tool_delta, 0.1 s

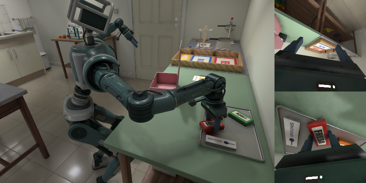R 307 486 554, 15 99 3, -19 0 98, 50. L -21 301 1341, 62 79 0, 0 -1 100, 110. Base. Camera 1312, -2 48 88, 100 5 0

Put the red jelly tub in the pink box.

R498501480500500502499 B500500500
